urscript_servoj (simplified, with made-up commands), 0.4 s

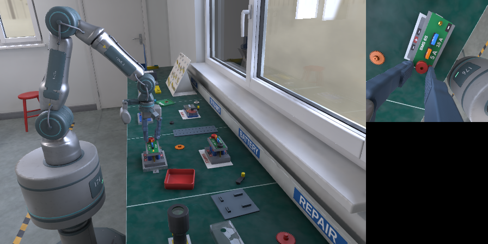R joints -9 11 127 -1 46 -101, 406 54 96, -7 -3 -100, -93 -35 8, 31. Torso joints 64. Base. Camera 647 -1026 629, -7 92 -39, 100 5 -5
servoj([-0.1527, 0.1992, 2.2206, -0.0204, 0.7947, -1.7607])
rq_move(167)
set_torso([0.064])
set_base([0.000, 0.000, 0.0000])

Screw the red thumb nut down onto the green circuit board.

servoj([-0.1517, 0.1830, 2.2447, -0.0958, 0.7549, -2.4665])
rq_move(198)
set_base([0.000, 0.000, -0.0002])
